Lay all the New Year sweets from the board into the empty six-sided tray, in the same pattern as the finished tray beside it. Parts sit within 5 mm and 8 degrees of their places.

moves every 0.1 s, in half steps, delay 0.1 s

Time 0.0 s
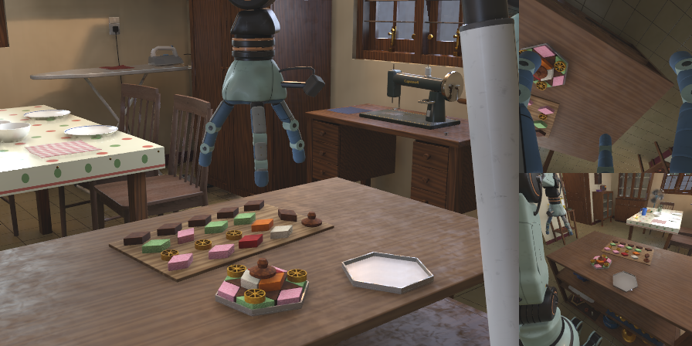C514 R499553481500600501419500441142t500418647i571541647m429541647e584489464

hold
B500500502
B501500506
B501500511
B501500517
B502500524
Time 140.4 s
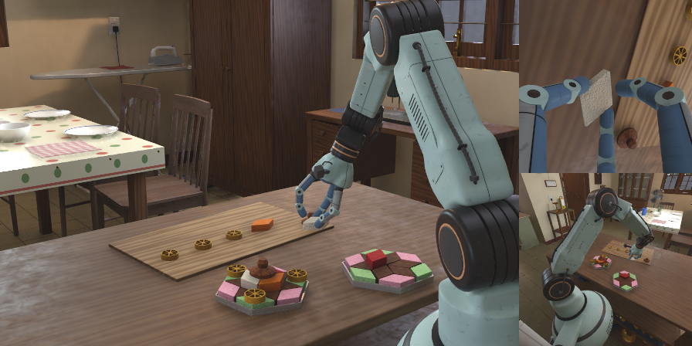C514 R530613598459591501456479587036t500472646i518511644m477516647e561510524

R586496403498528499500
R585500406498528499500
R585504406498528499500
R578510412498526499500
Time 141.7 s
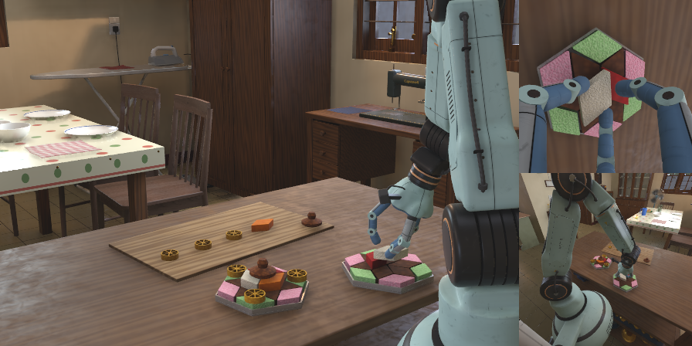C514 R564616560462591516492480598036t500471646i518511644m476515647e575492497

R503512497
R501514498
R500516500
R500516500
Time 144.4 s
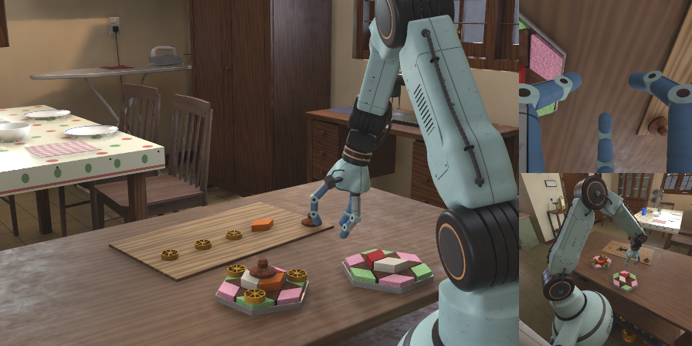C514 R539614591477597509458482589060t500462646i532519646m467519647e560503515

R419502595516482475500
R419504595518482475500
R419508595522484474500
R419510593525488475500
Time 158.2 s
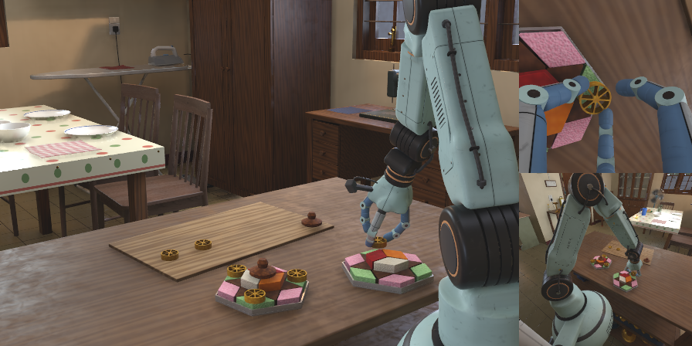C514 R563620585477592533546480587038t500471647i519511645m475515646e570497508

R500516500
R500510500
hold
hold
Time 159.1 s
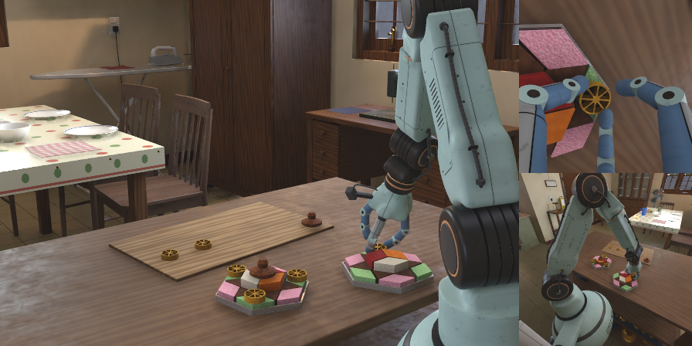C514 R563623585477592533546480587038t500470647i519511645m475515647e570498510

R499488502t500493500i510505501m493503500
R492478502501498502500t500496500i509505501m496502500
R478468504501494502500i508504501m498501500
R439470512503482503500
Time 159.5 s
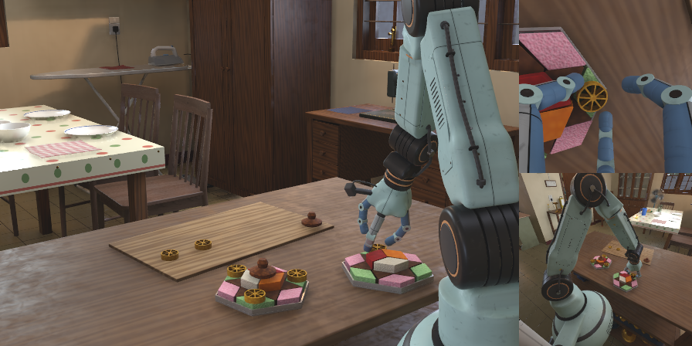C514 R562621585477592533545480587051t500464647i525515646m470518647e570497508

R398482520503472505500
R378490523502466506500
R374494522502464506500
R374494522503464503500
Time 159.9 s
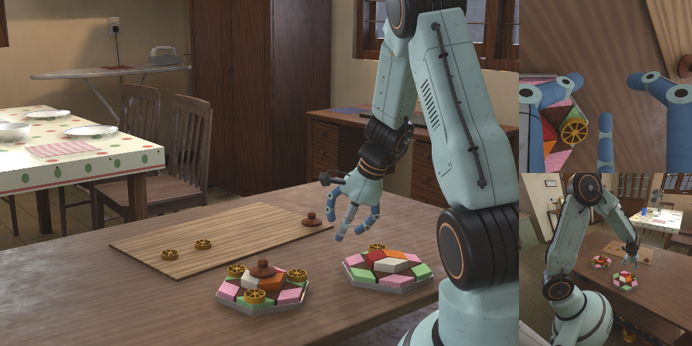C514 R543616588469590530529479593056t500464647i531518646m469518647e563498508

R372498523503464503500
R372500525501464504500
R372502525501464502500
R372502523500466500500
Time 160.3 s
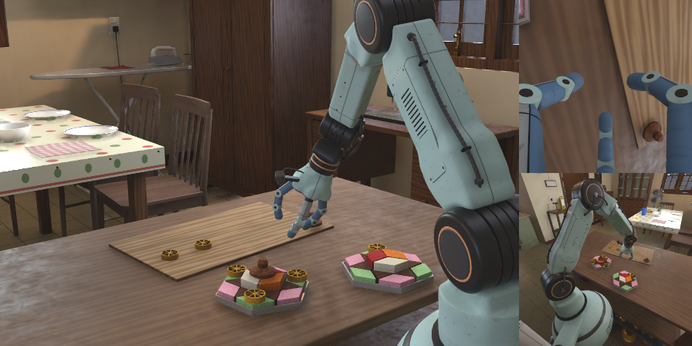C514 R515615593460589521504479598056t500464647i531518646m469518647e552505514

R372504523500466500500
R372506525500466500500
R374510524499468498500
R381512520501470498500
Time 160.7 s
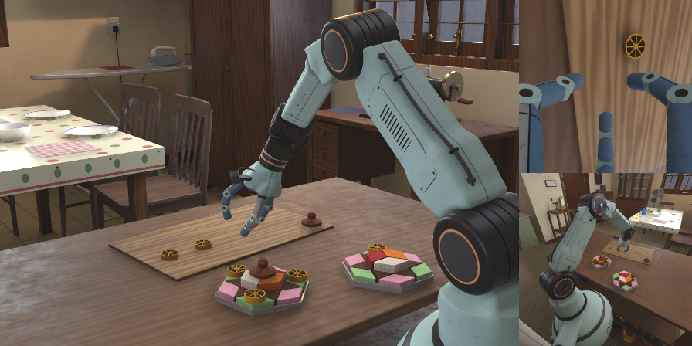C514 R490616597458590511482479596056t500464647i531518646m469518647e540516521

R393516517501474498500
R425518513501482498500
R459518509502490499500
R485510504501496502500
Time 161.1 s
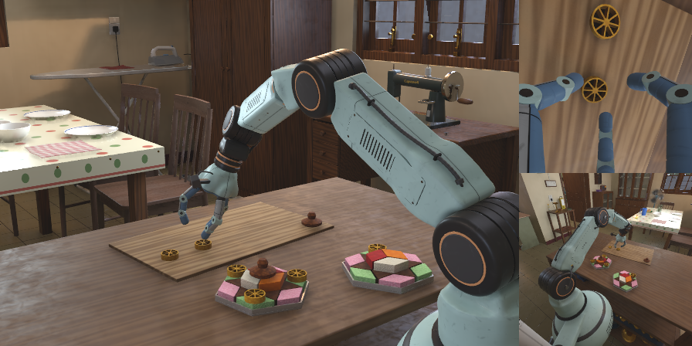C514 R465619602460592502460480590056t500464647i531518646m469518647e530532528

hold
hold
hold
R505506505
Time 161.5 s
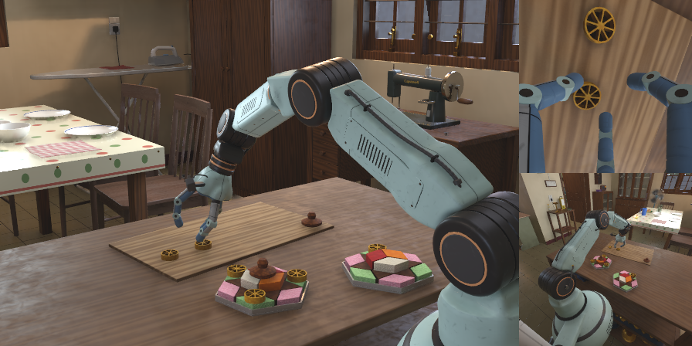C514 R463620602459591502459480589056t500464647i531518646m469518647e529535529

R510514506
R509520504
R504522501
R500522500
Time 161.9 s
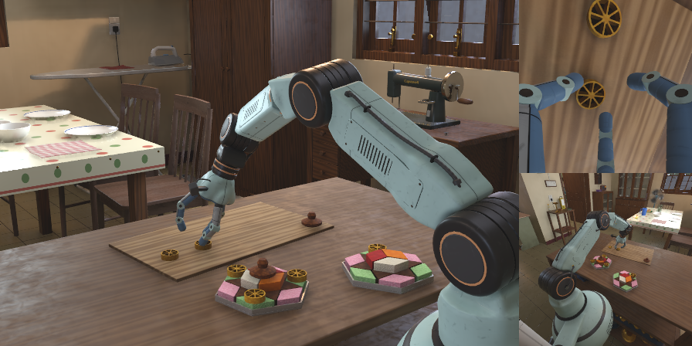C514 R465624603459591502459480589056t500464647i531518646m469518647e529536530

R500518500
R500510500
hold
hold
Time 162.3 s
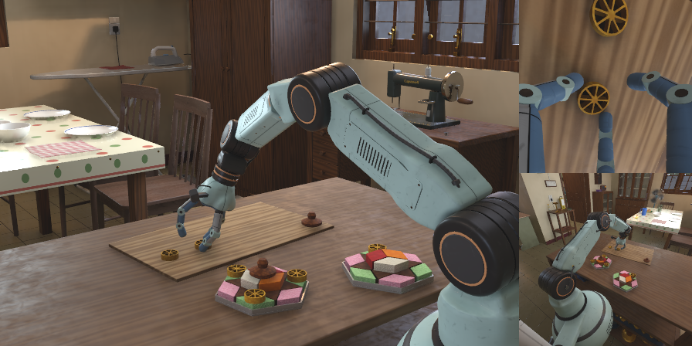C514 R465627603459591502459480589056t500464647i531518646m469518647e529537531

Rt500506500i495498500m505497500
Rt500502500i499500500m502499500
Rt500505499i494497499m506496499
Rt500505500i496498500m504497500
Rm504497500
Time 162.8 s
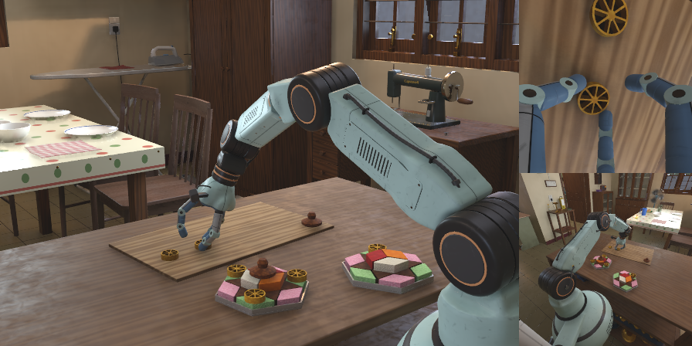C514 R465627603459591502459480589048t500468646i527516646m473516646e529537531

Rt500501500i497498500m501500500
Rt500498500i497498501m499500500
Rt500502499i501500500m501499499
Rt500506499i497498499m506496498
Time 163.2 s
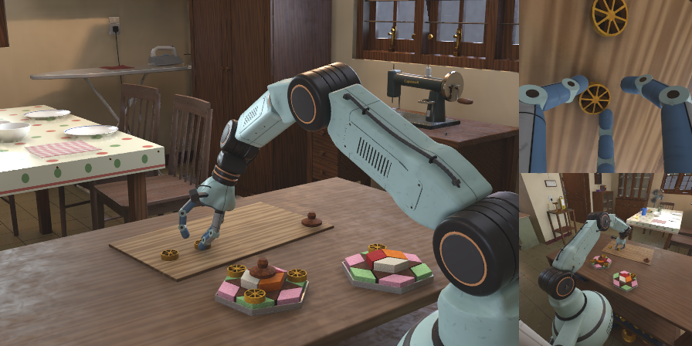C514 R465627603459591502459480589044t500469647i524514647m474516647e529537531

Ri496498498m507496498
R500498500
R500488500m505494498
R507472496502498499500
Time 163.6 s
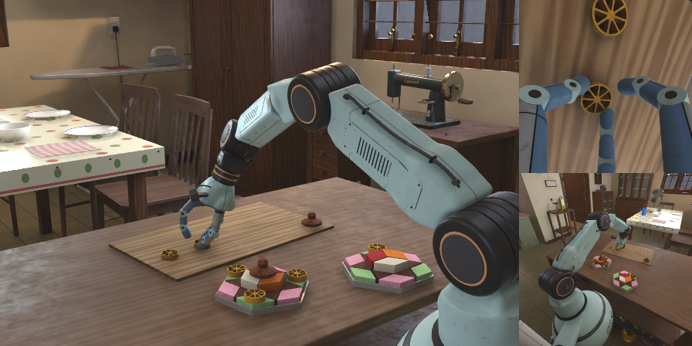C514 R465627603459591502459480589039t500472647i521512645m476516646e529537531

R542458477502490499500t500505498
R580450457500482500500
R603456442498476501500
R610472438500474500500
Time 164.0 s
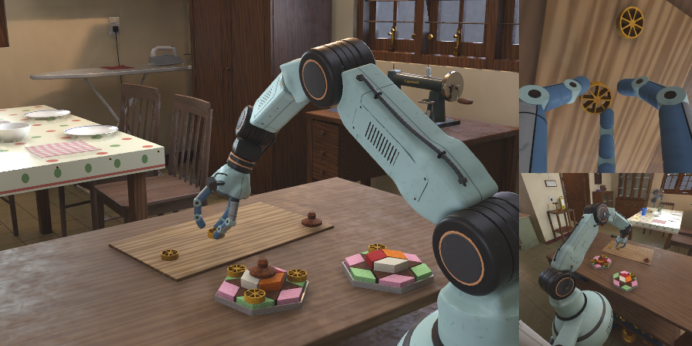C514 R473619598459591500453479586038t500472646i520512645m476516646e533526526

R611484436499474498500
R613488434498474499500
R615490433498472499500
R615494435498472499500m503493499
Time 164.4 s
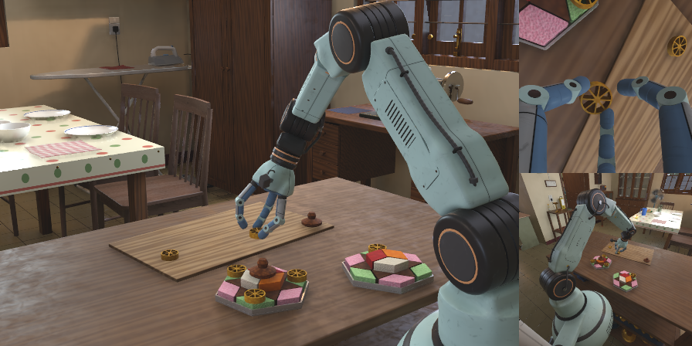C514 R500614582460591491436479574038t500472646i520512645m476516646e545511518

R615498435499472498500
R615500435499472498500
R613502434498472499500
R611506434498474499500
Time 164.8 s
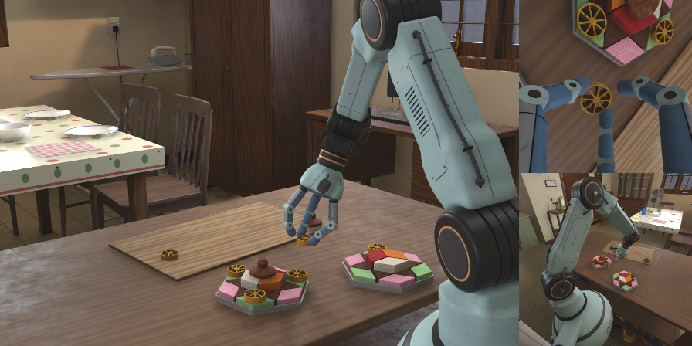C514 R525613568462591484422478559038t500472646i520512645m475515647e555502512

R606510439499474498500
R592512447499478498500
R565514463498484499500
R540516477498490499500
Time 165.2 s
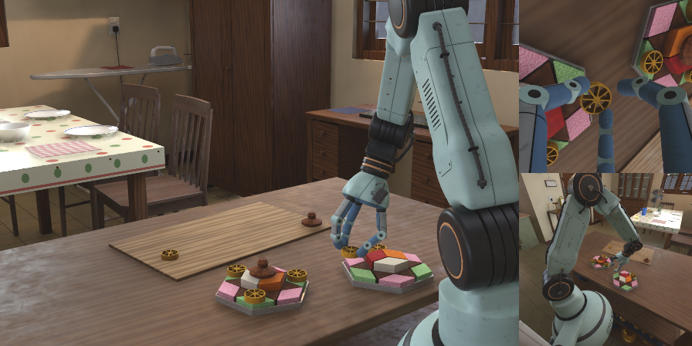C514 R546615555466591478413478545038t500472646i520512645m475515647e565498508

R518512491
R505504497499498498500
hold
hold
